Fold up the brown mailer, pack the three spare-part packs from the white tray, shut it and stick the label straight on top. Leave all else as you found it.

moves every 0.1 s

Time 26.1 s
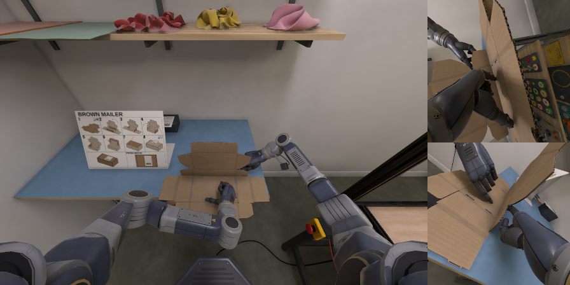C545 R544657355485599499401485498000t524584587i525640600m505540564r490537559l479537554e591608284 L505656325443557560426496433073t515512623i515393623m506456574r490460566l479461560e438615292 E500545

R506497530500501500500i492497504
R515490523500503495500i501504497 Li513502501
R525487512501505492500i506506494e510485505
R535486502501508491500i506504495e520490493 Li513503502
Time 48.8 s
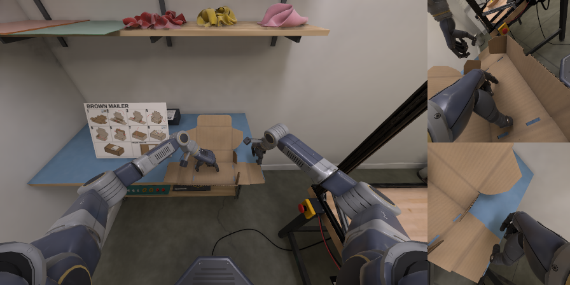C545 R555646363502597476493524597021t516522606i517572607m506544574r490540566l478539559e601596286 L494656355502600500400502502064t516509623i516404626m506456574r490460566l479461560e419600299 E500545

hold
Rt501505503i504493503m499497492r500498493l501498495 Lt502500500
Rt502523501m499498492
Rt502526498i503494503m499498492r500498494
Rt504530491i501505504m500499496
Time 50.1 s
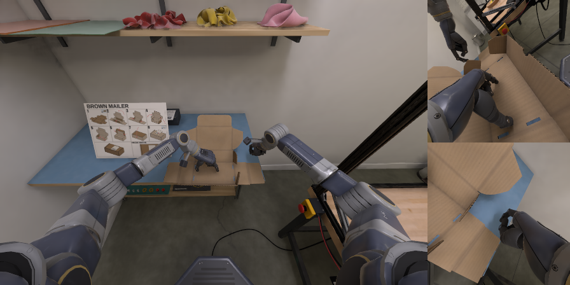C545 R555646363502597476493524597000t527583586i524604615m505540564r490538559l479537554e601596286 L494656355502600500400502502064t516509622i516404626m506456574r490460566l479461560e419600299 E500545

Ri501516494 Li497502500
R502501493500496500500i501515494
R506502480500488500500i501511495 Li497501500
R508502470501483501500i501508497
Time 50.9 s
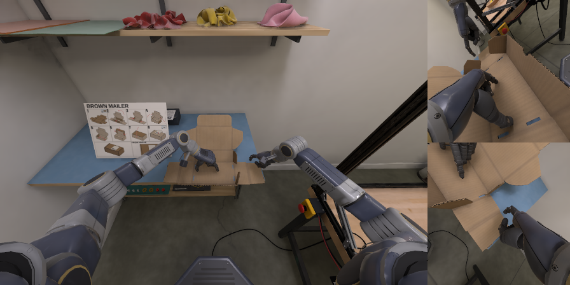C545 R560647345510598480458522588000t526583588i526631605m505540564r490538559l479537554e610600269 L494656355502600500400502502064t517509622i515403626m506456574r490460566l479461560e419600299 E500545

R509503468500481501500i501505498e510503470
R508505464501483501500i501505497e509505464 Li499499499
R505509457503485503500i501505496e505510453 Li499500500
R499514452506491505500i500505496e498516440
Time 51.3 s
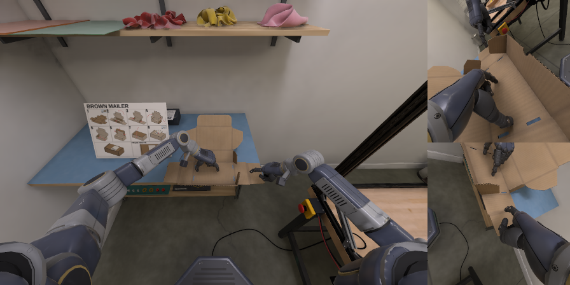C545 R563650329512598487436518575000t526583588i527638601m505540564r490538559l479537554e613603251 L494656355502600500400502502064t517509622i515403625m506456574r490460566l479461560e419600299 E500545

R493518452508500507500i500505496e489518429 Li499502500
R489526462509504508500e490506438 Li499502500
R491538480508503508500e500492462 Li499503501
R495541498506502507500i500500499e507488491
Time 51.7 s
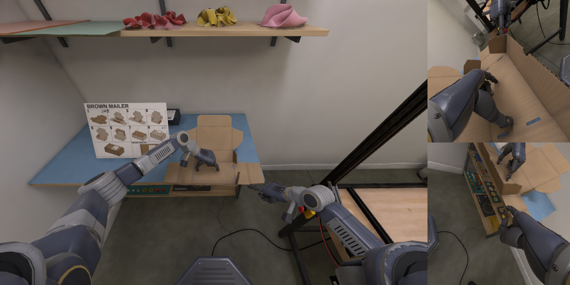C545 R559662314501600500436501577000t526583588i527643597m505540564r490538559l479537554e611606227 L494656355502600500400502502064t517509622i515403625m506456574r490460566l479461560e419600300 E500545

R497533514505503505500e503499509 Li499504501
R497516520503503502500e498507515 Li499504501
R498495517500502500500
R499479512497501497500
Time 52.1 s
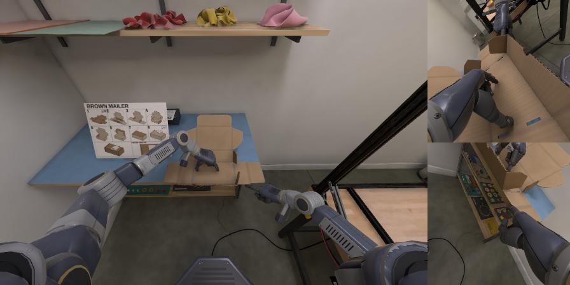C545 R558669320497600504439495579000t526583588i528642598m505540564r490538559l479537554e611606231 L494656355502600500400502502064t517509622i515403626m506456574r490460566l479461560e419600299 E500545

R498471507494501495500i499501500
R496468507493499495500i497500501
R494469510494497495500i495501500 Li501503500
R490473514496495497500i494505494 Li501502500
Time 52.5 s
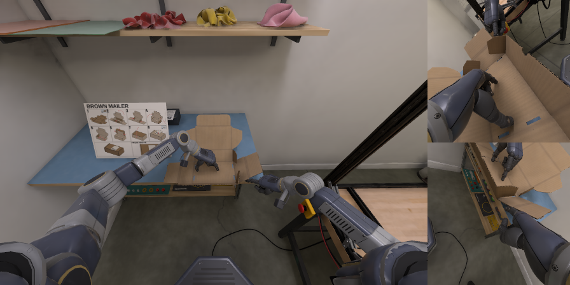C545 R557657323504600495437507577000t526583588i526640601m505540564r490538559l479537554e615602243 L494656355502600500400502501064t517509622i514403626m506456574r490460566l479461560e419600299 E500545

R486477518499492499500i496509489
R482483519500491500500i500507490 Li501502501
R477488517500493500500i505505492 Li502503501
R486495507i511504494
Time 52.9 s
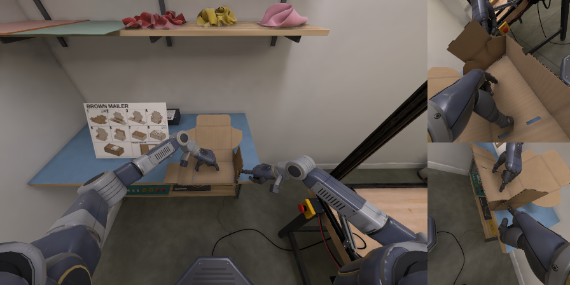C545 R549649331506600494429509569000t526583588i522645595m505540564r490538559l479537554e615599258 L493656355502600500400502501064t518509622i514403626m506456574r490460566l479461560e419600299 E500545

R508503493500503500500i515504494 Li502503501
R521509479500507500500i515503493e506503465
R521513471501509500500i510502495e504505456
R516512466500510500500i500498503e501505453
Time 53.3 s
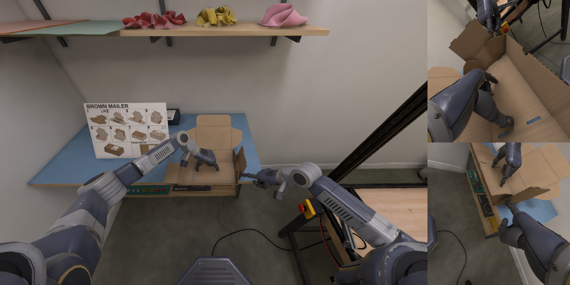C545 R556653324506600494435508575000t526583588i538649588m505540564r490538559l479537554e616600246 L493656355502600501400502501064t518509622i515403626m506456574r490460566l479461560e419600299 E500545

R511507461500509500500i489493510 Li502503501
R507503468500506500500i485491513
R503500485i489494507
R501500497i498500501 Li502502500
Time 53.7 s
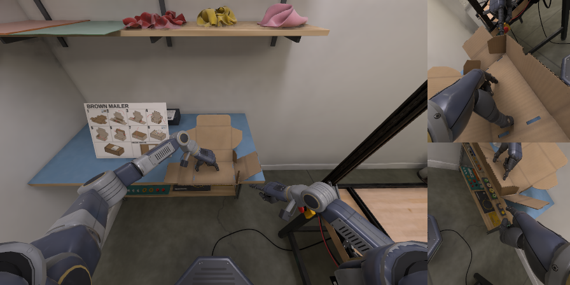C545 R559654312504600494443508582000t526583588i524641600m505540564r490538559l479537554e615601230 L494656356502600501400502500064t518508622i515403626m506456574r490460566l479461560e419600299 E500545

Ri502502498
Ri503502498
R500494499499499499500i502501498 L498500497i502502501
R499481497497495497500i501504495 L498479499i502503501
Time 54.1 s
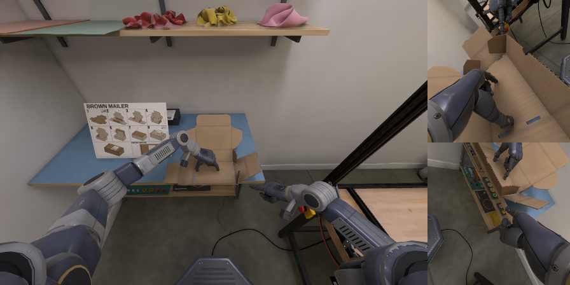C545 R559654312505600493442509581000t526583588i526641600m505540564r490538559l479537554e615600230 L493656355501600500400501501065t518509622i516402625m506456574r490460566l479461560e419600299 E500545

R498471497496492496500 L496458499500499502500t498502501
R495469498496491496500 L489451493500495503500t497503501i499494499e482479503
R492472501496490497500 L481461485498491504500t497503500i498491498e475482496
R489474505497489498500 L473478479497487506500i498492498e471490487
